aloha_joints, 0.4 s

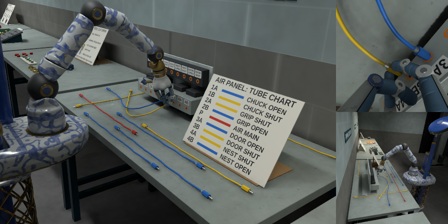R joints 3 33 -1 97 4 36 -9, 608 -31 73, 25 1 -97, 97 4 25, 17, tips 0 29 102, 10 1 143, -11 1 144. Torso joints 522. Base. Camera -276 -1269 609, 55 76 -36, 81 -58 2
[0.053, 0.575, -0.020, 1.690, 0.062, 0.622, -0.157, 0.12, 0.000, 0.029, 0.102, 0.010, 0.001, 0.143, -0.011, 0.001, 0.144, 0.522, 0.000, 0.000, 0.000]

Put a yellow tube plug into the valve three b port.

[0.066, 0.620, -0.005, 1.600, 0.057, 0.712, -0.195, 0.12, 0.000, 0.029, 0.102, -0.011, -0.001, 0.132, 0.010, -0.001, 0.132, 0.522, 0.000, 0.000, 0.000]
